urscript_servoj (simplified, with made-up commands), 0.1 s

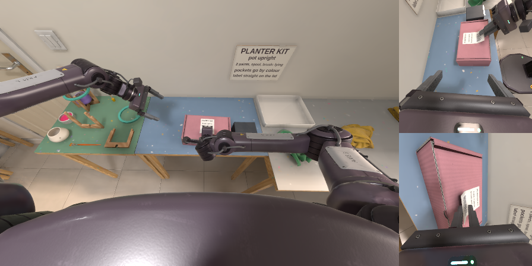R joints 58 31 -98 109 -24 -80 33, 491 -37 99, 77 -6 -64, 64 -4 77, 12. L joints 98 57 -113 87 -42 35 33, 563 198 206, 11 -66 -75, -97 8 -21, 110. Torso joints 769. Base. Head 0 58. Camera 125 2 685, 52 0 -85, 0 -100 0
right: servoj([1.0087, 0.5381, -1.7061, 1.9089, -0.4228, -1.4048, 0.5736])
right: rq_move(227)
left: servoj([1.7038, 0.9876, -1.9683, 1.5268, -0.7344, 0.6024, 0.5766])
left: rq_move(1)
set_torso([0.769])
set_base([0.000, 0.000, 0.0000])
set_head([0.0009, 1.0140])

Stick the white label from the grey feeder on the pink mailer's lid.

set_base([0.000, 0.000, 0.0001])
